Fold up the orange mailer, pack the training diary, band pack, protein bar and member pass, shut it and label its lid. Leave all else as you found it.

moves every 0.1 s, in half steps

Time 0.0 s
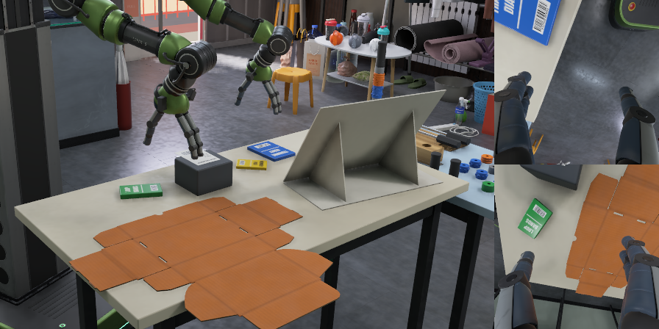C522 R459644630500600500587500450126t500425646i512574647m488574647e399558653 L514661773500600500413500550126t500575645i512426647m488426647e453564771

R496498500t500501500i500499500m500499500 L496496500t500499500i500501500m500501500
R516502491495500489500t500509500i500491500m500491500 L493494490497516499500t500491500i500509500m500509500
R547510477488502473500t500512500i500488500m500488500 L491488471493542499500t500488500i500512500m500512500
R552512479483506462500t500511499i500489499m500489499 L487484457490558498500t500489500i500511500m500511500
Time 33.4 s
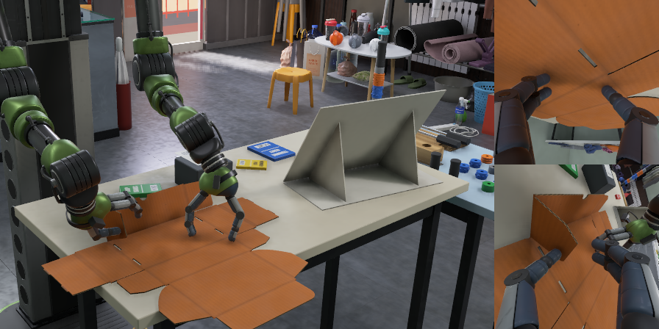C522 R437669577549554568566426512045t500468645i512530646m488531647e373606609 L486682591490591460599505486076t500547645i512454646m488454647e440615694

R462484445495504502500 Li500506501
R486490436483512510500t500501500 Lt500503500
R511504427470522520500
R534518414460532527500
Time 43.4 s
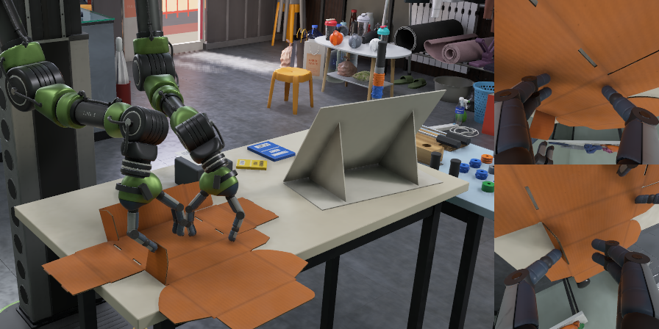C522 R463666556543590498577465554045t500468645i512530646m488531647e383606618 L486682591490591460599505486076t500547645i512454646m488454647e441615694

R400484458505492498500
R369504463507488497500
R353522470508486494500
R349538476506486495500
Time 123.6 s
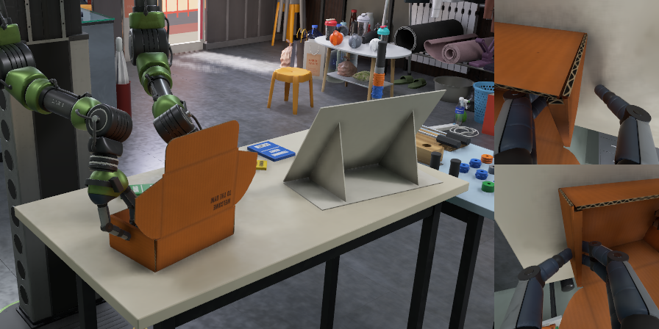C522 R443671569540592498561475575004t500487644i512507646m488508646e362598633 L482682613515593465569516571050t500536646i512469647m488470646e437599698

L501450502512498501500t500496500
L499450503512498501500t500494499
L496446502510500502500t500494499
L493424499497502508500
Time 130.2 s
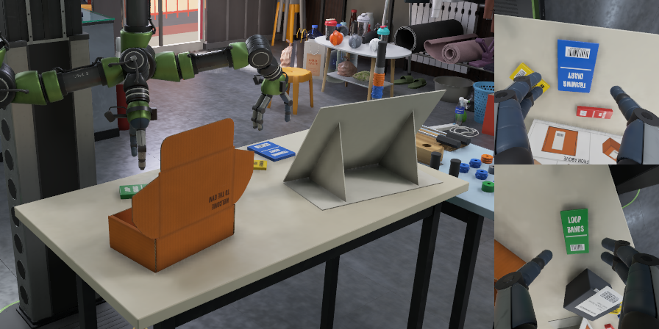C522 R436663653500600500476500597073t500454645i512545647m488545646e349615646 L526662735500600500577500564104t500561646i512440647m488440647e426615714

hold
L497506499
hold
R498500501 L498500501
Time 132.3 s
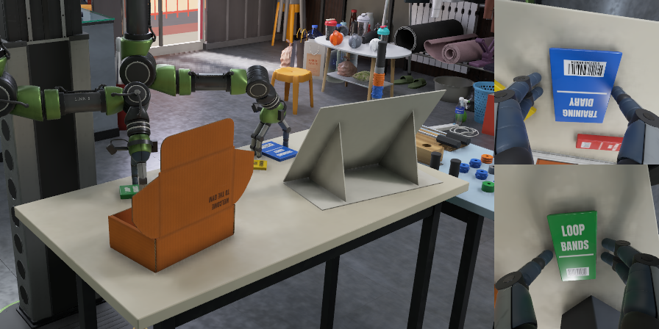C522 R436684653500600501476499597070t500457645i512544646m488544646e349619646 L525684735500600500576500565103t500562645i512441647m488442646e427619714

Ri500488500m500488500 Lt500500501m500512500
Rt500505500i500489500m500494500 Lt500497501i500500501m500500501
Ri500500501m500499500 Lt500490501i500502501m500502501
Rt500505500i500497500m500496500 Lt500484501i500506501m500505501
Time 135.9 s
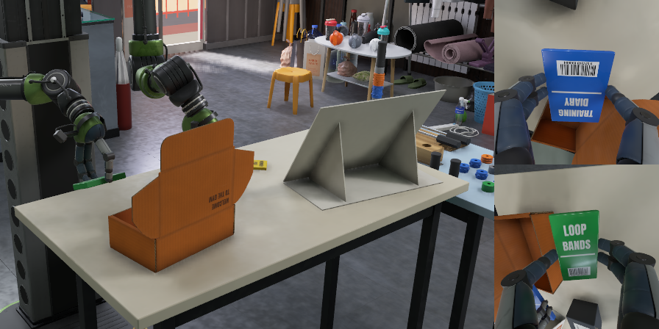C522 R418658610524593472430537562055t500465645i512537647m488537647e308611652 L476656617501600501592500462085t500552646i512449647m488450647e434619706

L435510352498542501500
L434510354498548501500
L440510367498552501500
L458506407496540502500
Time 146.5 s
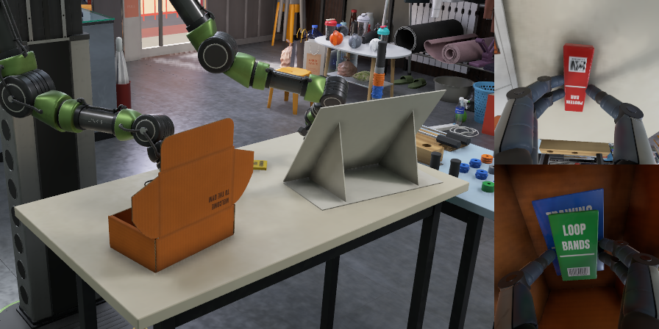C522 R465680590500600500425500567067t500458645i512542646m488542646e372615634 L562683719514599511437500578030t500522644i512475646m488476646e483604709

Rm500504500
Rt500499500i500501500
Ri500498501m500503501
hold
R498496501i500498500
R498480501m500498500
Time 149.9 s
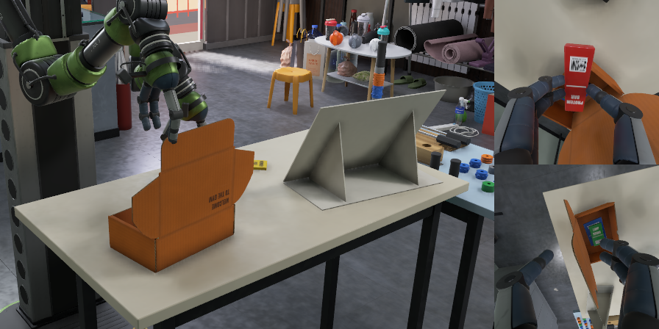C522 R462608558500600501444500583070t500456645i512542646m488543647e393600613 L467645615493600493598505480029t500522645i512476646m488477646e434618703

L445536356483586501500
L477560363483582501500
L507574380483572501500
L518560419487546500500
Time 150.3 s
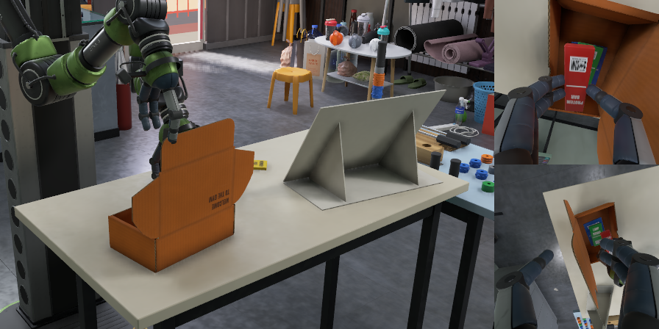C522 R462608558501600501444500583070t500456645i512542646m488543647e392600613 L463655593489599490578503438029t500523645i512476646m488477646e436616693

hold
hold
L500502500t500491498i500506499m500509498
Lt500493498i500505499m500508498
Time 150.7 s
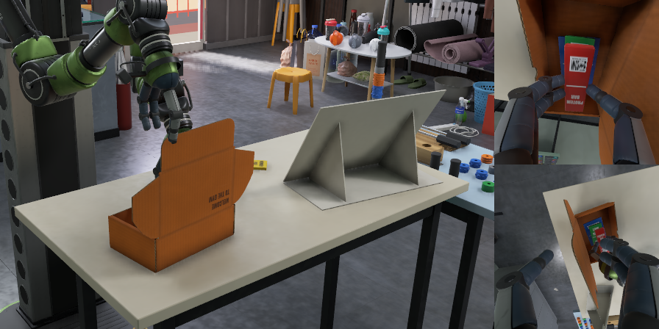C522 R462608558501600501444500583070t500456645i512542646m488543647e392600613 L465658590489599488575500434030t500523645i512476646m488476646e437616691

hold
hold
hold
Rt500509500i500491500m500492499 L497526499500502500500
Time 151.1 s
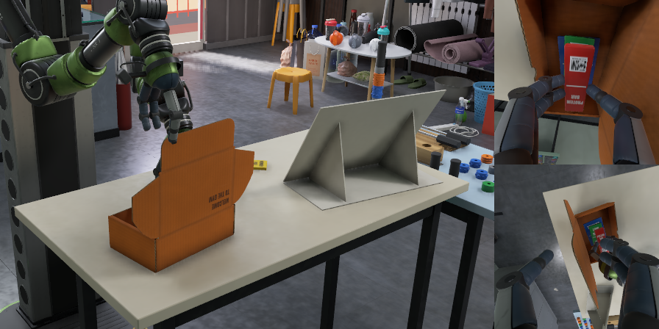C522 R462608558500600501444500583069t500456645i512542646m488542647e392600613 L465658589488599487575500434030t500523645i512476646m488476646e437616691

Rt500512500i500488500m500488499 L496554500
Rt500502500i500499500m500499500 L496570500
Rt500506500i500496500m500496500 L498568501t500492498
Rt500501500i500499500m500499500 L499558503t500491497i500507498m500510497
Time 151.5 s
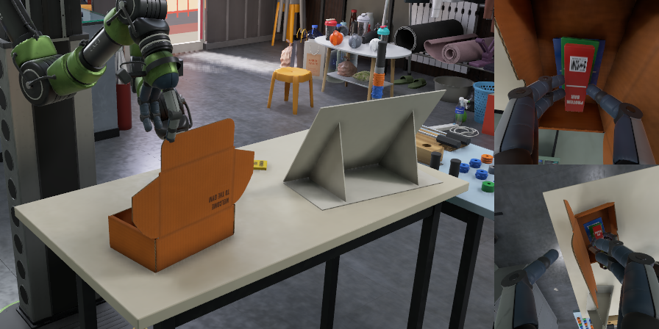C522 R462608558501600501444500583053t500465645i512535647m488535646e392600613 L464669589488599488574501433030t500523645i512476646m488476646e437616692

Rt500506499i500495499m500495499 L499552503t500490497i500508498
Rt500502500i500497500m500497500 L499538503t500493498i500505499m500508498
Rt500503500 L499524503
Rt500508499i500494500m500494500
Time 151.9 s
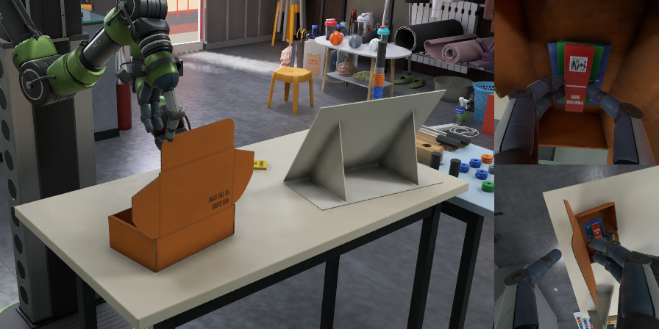C522 R462608558500600501444500583045t500469645i512531646m488532646e392600613 L464676589488599488574500433030t500523645i512476646m488476646e437616692

Rt500502500i500498500m500499500 L500502500
Rt500498500i500500501
Rt500496501i500502500
hold
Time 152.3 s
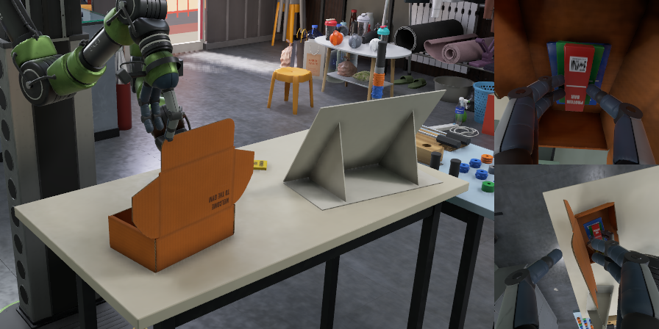C522 R462608558500600501444500583044t500469645i512530647m488531646e392600613 L464676589488599488574500433030t500523645i512476646m488476646e437616692

R500496500 Lt500495499i500504499m500506499
R503480492 Lt500498500i500501500m500502500
R507462486498502501500 Lt500501500i500499500m500499500
R505464487 Lt500502500i500498500m500498500
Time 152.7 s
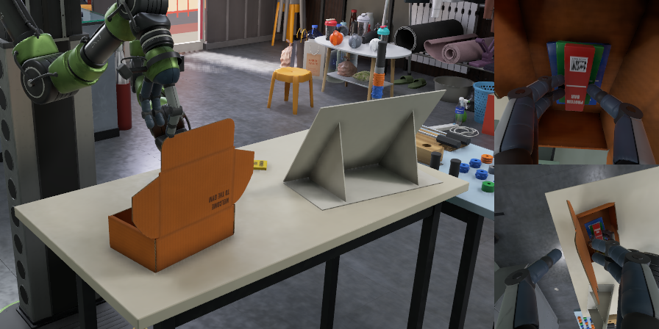C522 R463604557500600500444500583045t500469646i512530646m488531646e394599612 L464676589488599488574500433032t500524645i512475646m488475647e437616692

L499496503t500503500i500496500m500497500
L497480503t500504500i500495500m500496500
R498498501 L497460503t500512500i500487500m500489500
L498440501t500518500i500483500m500483500
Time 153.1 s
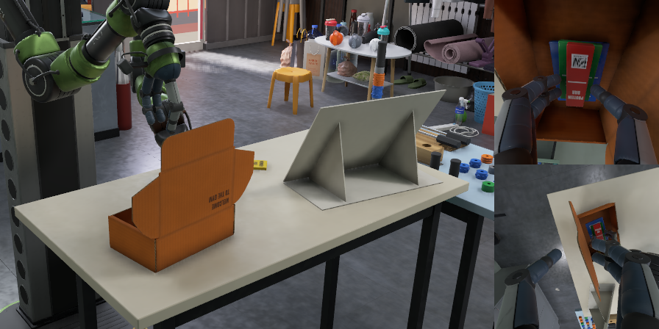C522 R463603556500600500445500583045t500469646i512530646m488531646e395597611 L464672589488599487574500433049t500533645i512466646m488468647e437616692

L498430501i500487500
R499498503 L500424500t500509500
L501424506501496502500
L512442532505472502500
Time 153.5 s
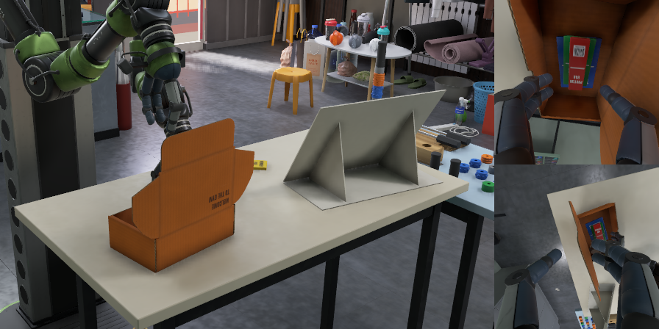C522 R463603556500600500445500583045t500469646i512530646m488531646e395597611 L464660590488598487575500434071t500545645i512456646m488456647e437616692

L523462566511444504500
L539478605513424505500
L551480631513418505500
L557482645512420503500
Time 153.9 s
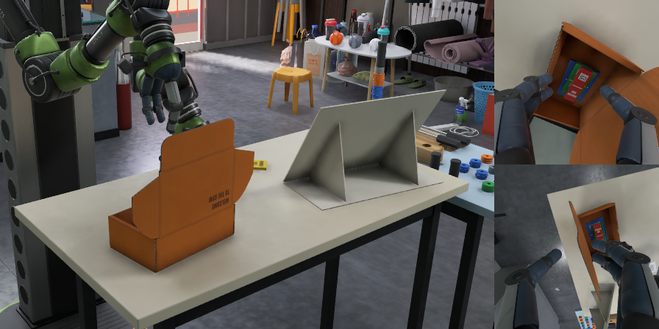C522 R463603556500600500445500583045t500469646i512530646m488531646e395597611 L471655607490599489595506471072t500545645i512456646m488456647e436617698

L560484651512424503500
L559486653512426501500
L559488653512428501500
L559490653512430501500
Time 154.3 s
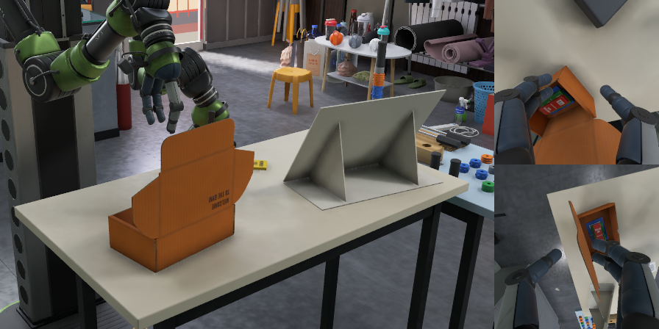C522 R463603556500600500445500583045t500469646i512530646m488531646e395597611 L481653633493599491599508514072t500545645i512456646m488456647e433619710

L560492651512430501500
L558496652512430501500
L559498653511430500500
L559502653511430500500
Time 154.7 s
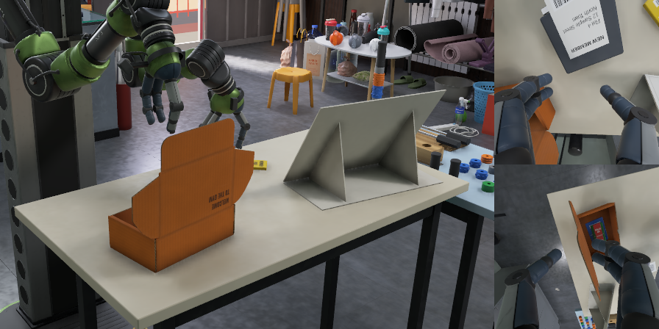C522 R463603556500600500445500583045t500469646i512530646m488531646e395597611 L490652655494600493587508548072t500545645i512456646m488456647e429619718

L559506653511430500500
L558514652510428498500
L558520652510426498500
L556534648509424496500
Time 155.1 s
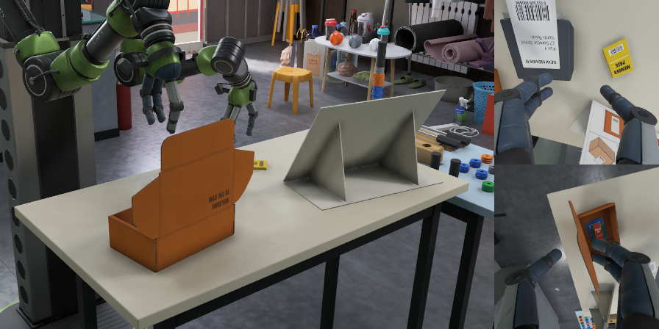C522 R463603556500600500445500583045t500469646i512530646m488531646e395597611 L502654684497600496555505583072t500545645i512456646m488456647e425619720

L554550643507422497500
L547578623507422497500
L537596600507426497500
L522578563507448497500
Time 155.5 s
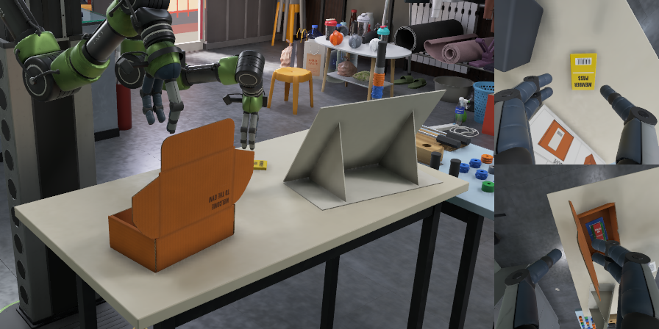C522 R463603556500600500445500583045t500469646i512530646m488531646e395597611 L509667704499600498513502599072t500545645i512456646m488456647e426619717

L510544531505472498500
hold
hold
hold
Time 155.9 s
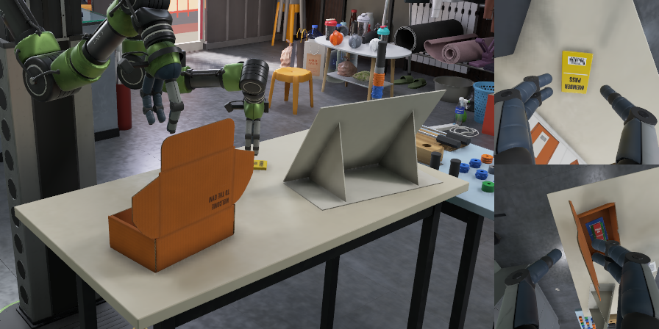C522 R463603556500600500445500583045t500469646i512530646m488531646e395597611 L510671707500600500506500600072t500545645i512456646m488456647e427619716

hold
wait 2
R496498500
R496498500
hold
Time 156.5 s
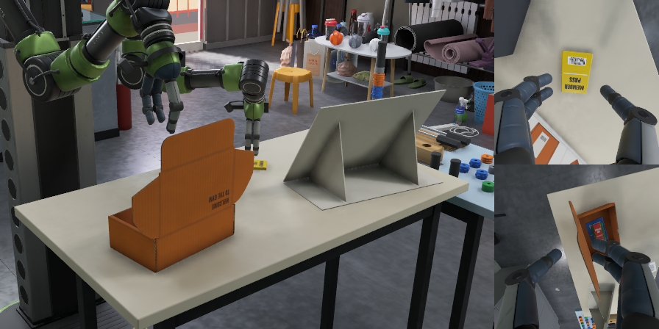C522 R463603556500600500445500583045t500469646i512530646m488531646e395597611 L510671707500600500506500600072t500545645i512456646m488456647e427619716

hold
L497512499
L499530498500498500500
L498550496
L499560498
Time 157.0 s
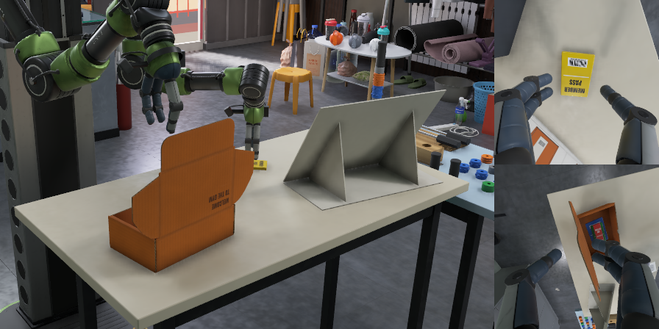C522 R463603556500600500445500583045t500469646i512530646m488531646e395597611 L510675706500600500505500600072t500545645i512456646m488456647e427619716

L497554499
L498540501
L498522501
L498512501
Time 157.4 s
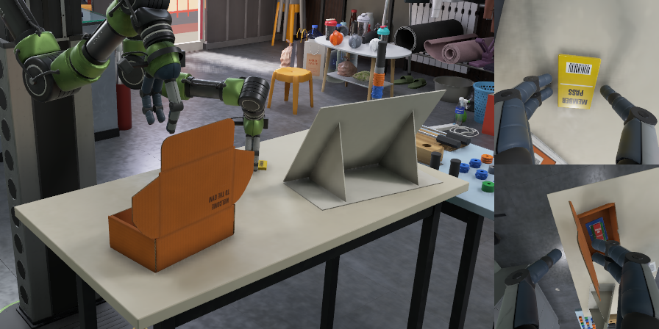C522 R463603556500600500445500583045t500469646i512530646m488531646e395597611 L510683706500600501505499600072t500545645i512456646m488456647e428619716

hold
hold
hold
L498502501500500500500t500496500i500504500m500504500
